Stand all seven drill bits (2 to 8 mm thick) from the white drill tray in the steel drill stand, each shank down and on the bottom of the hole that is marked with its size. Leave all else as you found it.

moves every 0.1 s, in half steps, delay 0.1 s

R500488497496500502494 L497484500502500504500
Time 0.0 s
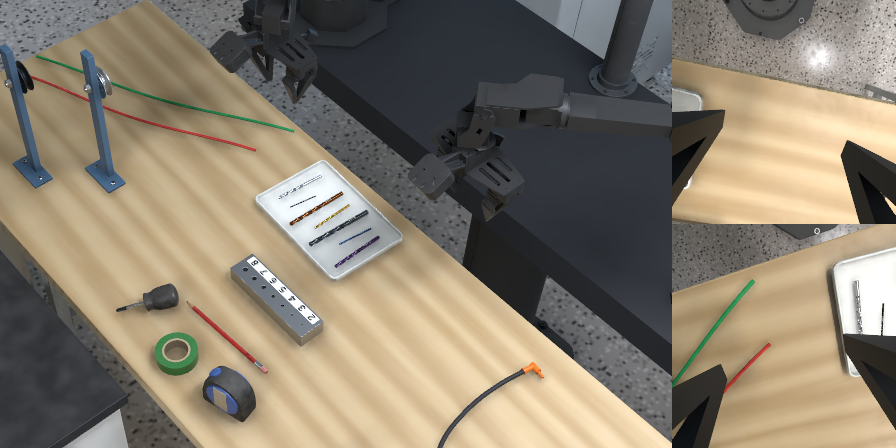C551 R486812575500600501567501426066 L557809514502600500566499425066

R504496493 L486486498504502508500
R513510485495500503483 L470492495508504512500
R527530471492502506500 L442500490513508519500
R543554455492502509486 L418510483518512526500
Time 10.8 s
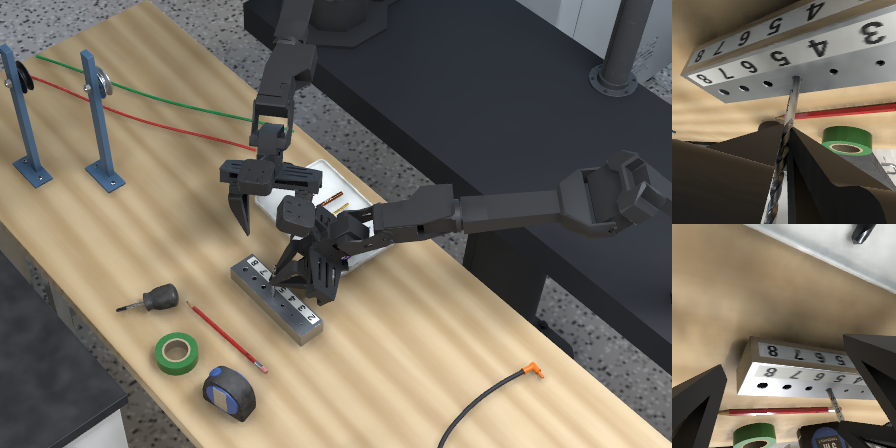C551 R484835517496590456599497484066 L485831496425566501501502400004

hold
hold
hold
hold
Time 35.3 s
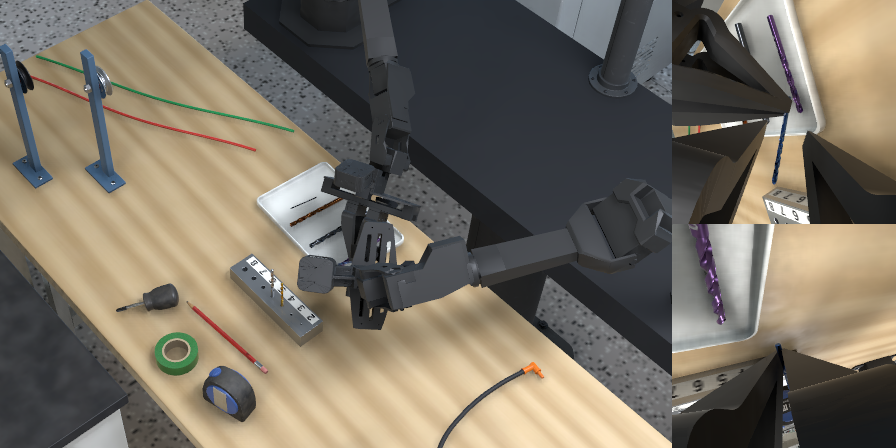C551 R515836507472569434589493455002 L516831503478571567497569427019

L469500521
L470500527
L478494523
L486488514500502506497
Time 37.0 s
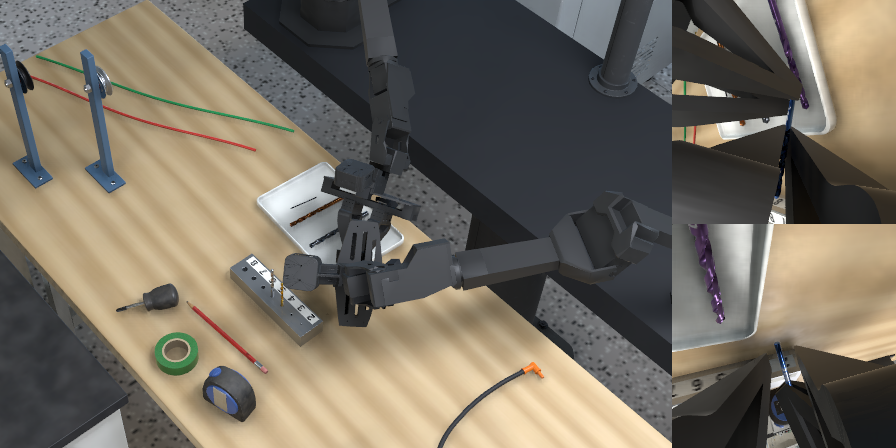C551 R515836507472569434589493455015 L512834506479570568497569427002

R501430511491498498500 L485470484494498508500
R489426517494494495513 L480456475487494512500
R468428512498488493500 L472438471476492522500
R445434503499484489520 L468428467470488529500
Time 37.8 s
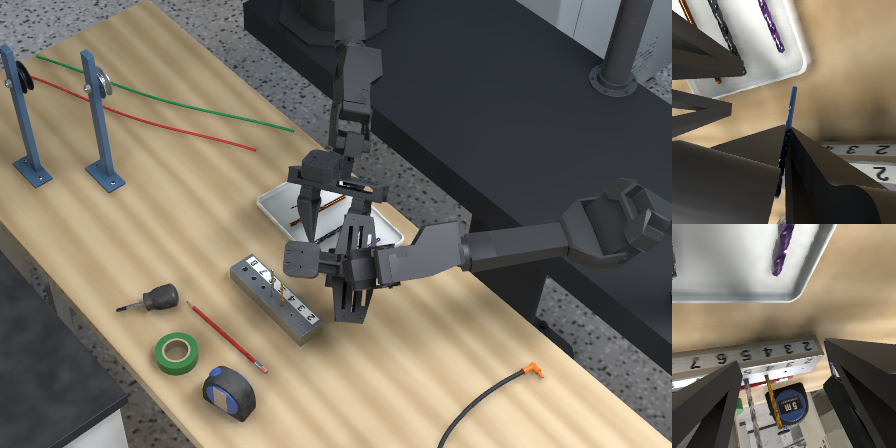C551 R503831510485576437594492468048 L505830498462580545497548412002

R428482489509482484500 L469436471460486532500
R428488489509484484507 L469434471460486532500
R434482488504488485500 L469432471460486534500
R452478488502490488500 L469432471460486534500
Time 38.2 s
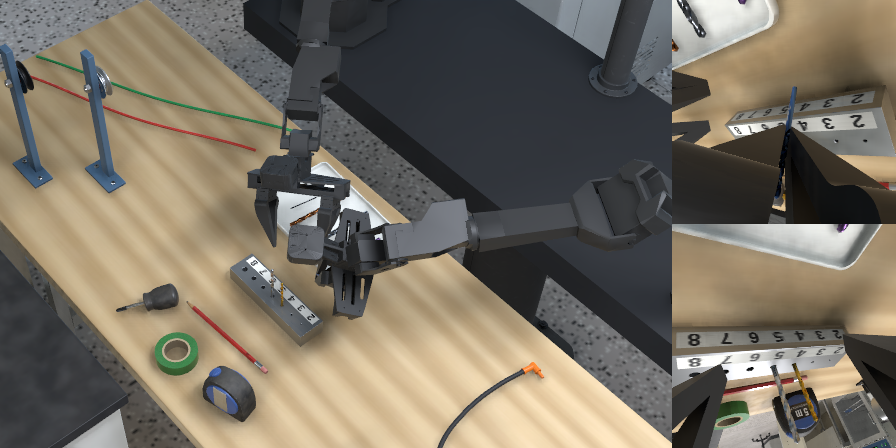C551 R491832509497581442597487477066 L501829493449583524500528404002

R477478491498494493500 L471430473460486534500
L471444475463488531500
L471468478466490524500
L470482483473492519500
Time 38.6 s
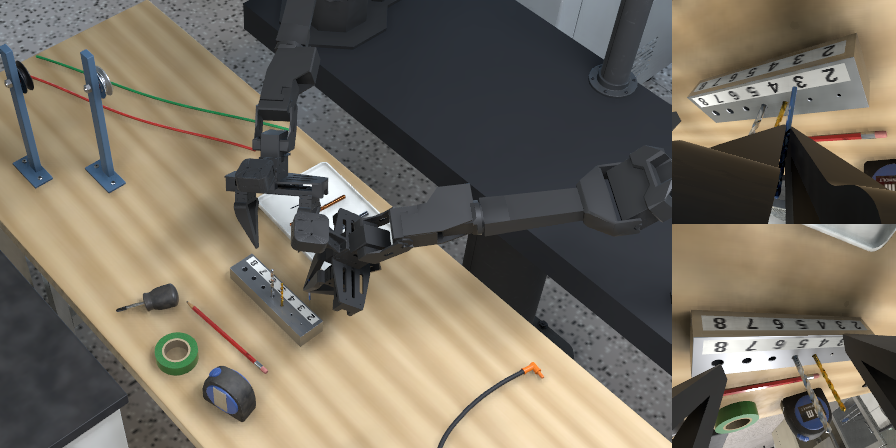C551 R488832509501582443597485479066 L497828489438578504505509400002

L466482487481494516500
L468488494
L474486499
hold
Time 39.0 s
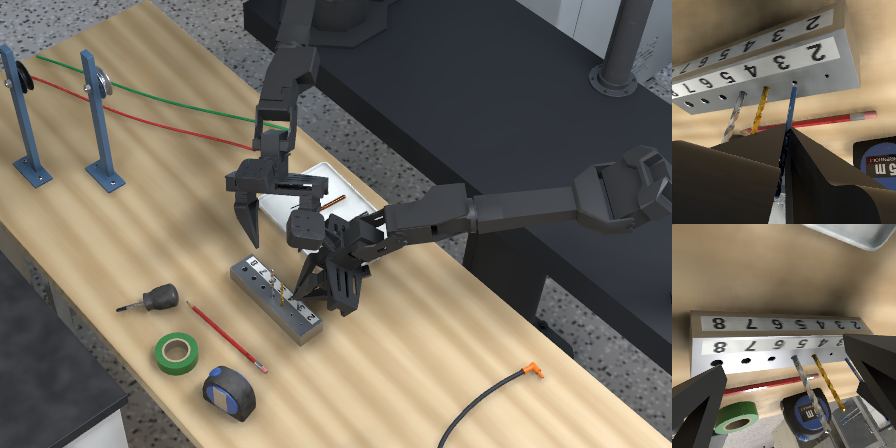C551 R488832509501582443597485479066 L493829487435576496507501400002

hold
hold
L490484502500500506500
L489492501502498504500
L487494500
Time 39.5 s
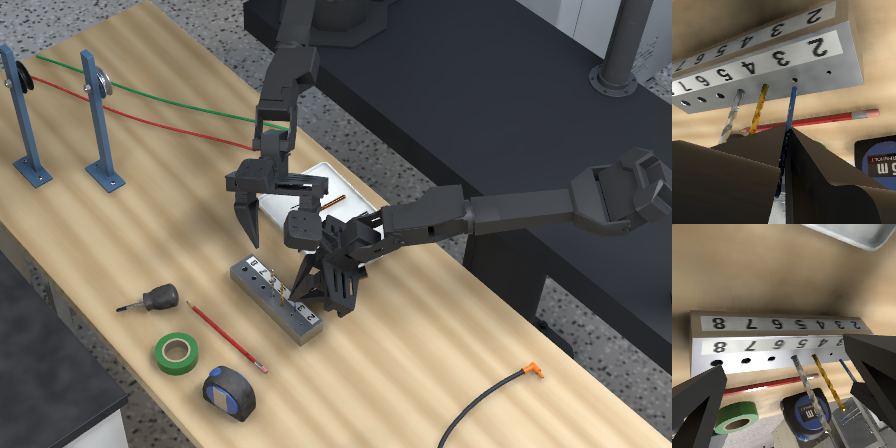C551 R488832509501582443597485479066 L493830487435576496508501400002

L487490500
L487486500
L487482500
L487484500
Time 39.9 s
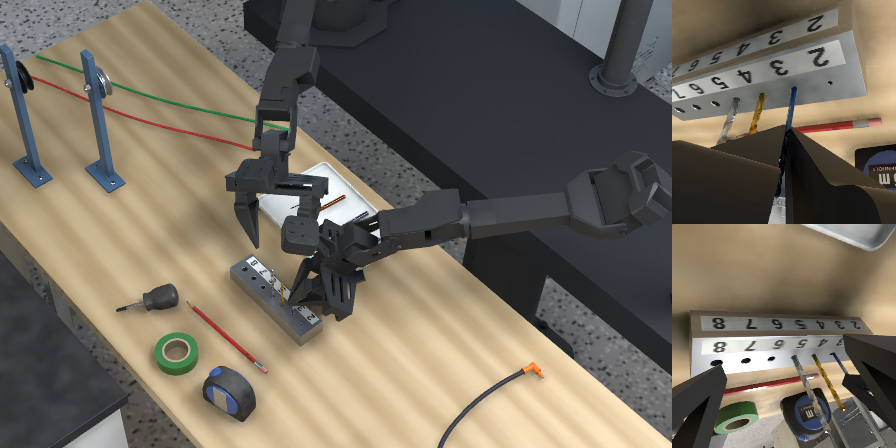C551 R488832509501582443597485479066 L492832487435576496508502400002

L490486499
L490486499
hold
hold
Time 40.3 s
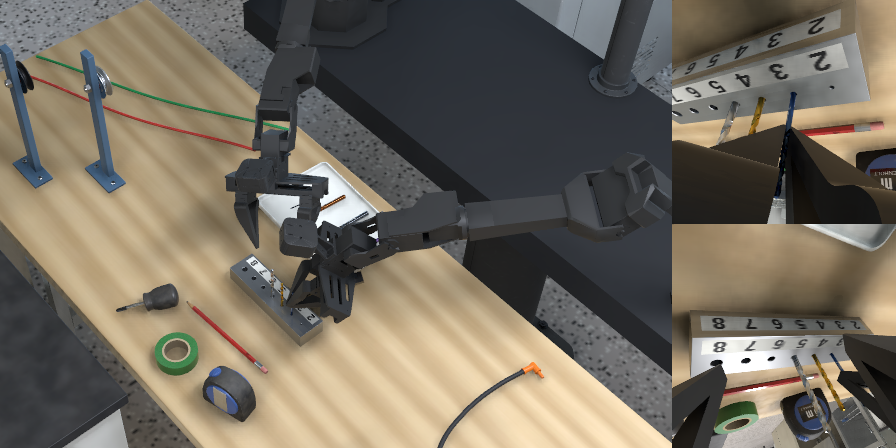C551 R488832509501582443597485479066 L492833487435576496508502400002

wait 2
L492456501498502509500
L493446502497502510500
L493468502496504507500
L494494500499502502500
L494508500498502499500
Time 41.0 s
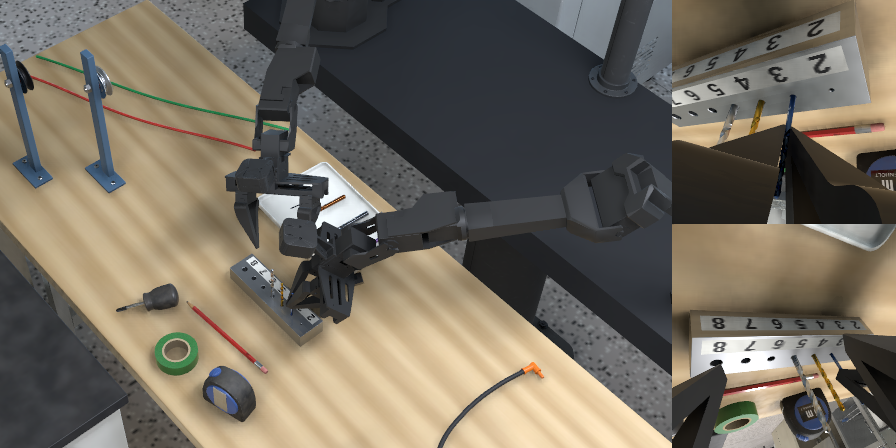C551 R488832509501582443597485479066 L492833487435576496507501400002

L494516500500500497500
L494506500
L494496500
hold
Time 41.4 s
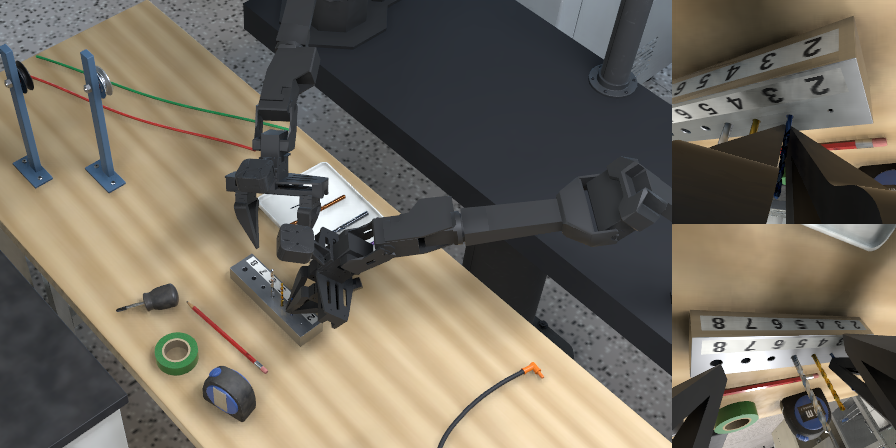C551 R488832509501582443597485479066 L491837487437578496507500400002

hold
L493466499499500507500
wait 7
L493466499499500507512
hold
hold
hold
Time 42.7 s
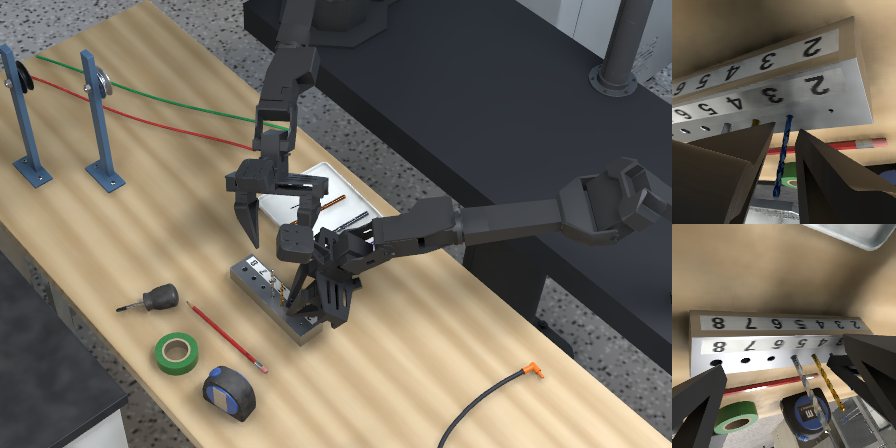C551 R488832509501582443597485479066 L491837487437578496507500400014

R502474494496500499497 L497460500
R503462503497504500500 L512444502499502507500
R505454515501510498493 L530424502499502510504
R510454532507520498500 L550400490500502513500
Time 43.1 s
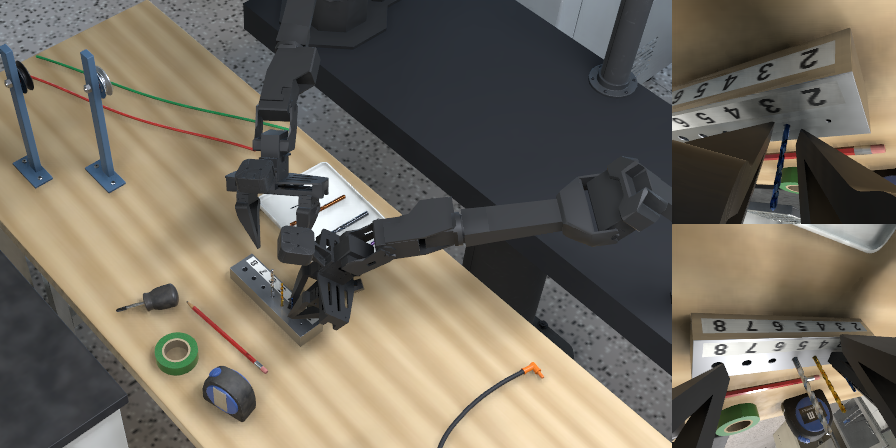C551 R488833510500583445596484477056 L494838488438579496506500400018

R515452547513526498493 L561390478501500514500
R520452557517528496500 L558400468
R522458561520530496493 L548418465
R519462564521530494500 L529436475
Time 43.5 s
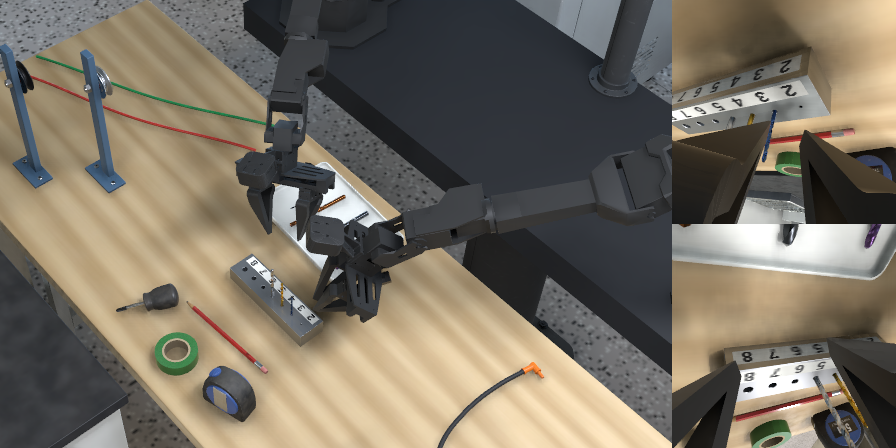C551 R490833519495590456590485459042 L503829484437578497506500400018

R517462564521532494493 L513444490501498511503
R517462564521532494500 L503448500
R517462564521532494493 L499448502499500510500
R519464564522532493500 L496448502
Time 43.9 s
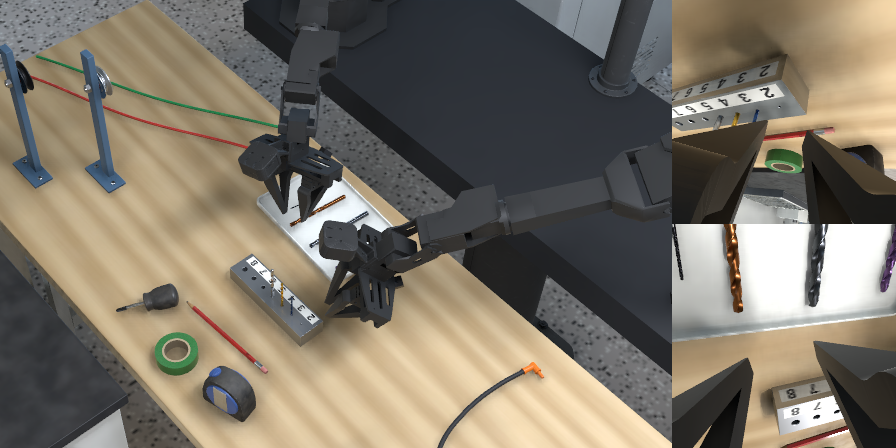C551 R493834528493595471581488442029 L506829483437577496507501400021

R521464565522532493493
R521466565522532493500
R522474563523532491494
R520492559525530492500
